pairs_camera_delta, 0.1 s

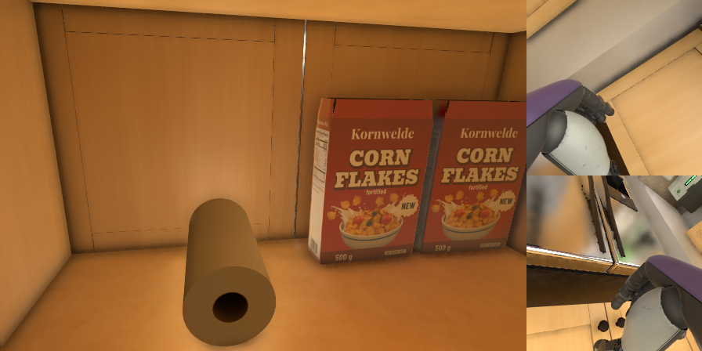R -21 47 771, 21 20 -96, 61 74 29, 44, tips 27 33 217, 27 131 219, 11 76 130, -17 70 116, -37 69 104. L 258 33 892, -27 20 -94, -96 -15 24, 168, tips 26 18 216, 37 -182 218, 7 -183 219, -22 -184 213, -49 -181 180. Camera 310, 2 -96 -27

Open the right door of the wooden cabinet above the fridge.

R: position x=+22 y=+1 z=-7 rotation rx=+4.4 ry=+2.6 rz=-8.9 grip=-1 thumb thumb_x=+0 thumb_y=+0 thumb_z=+0 index index_x=+0 index_y=+0 index_z=+0 middle middle_x=+0 middle_y=+0 middle_z=+0 ring ring_x=+0 ring_y=+0 ring_z=+0 little little_x=+0 little_y=+0 little_z=+0 | L: position x=-1 y=+0 z=+0 rotation rx=-0.1 ry=+0.2 rz=+0.1
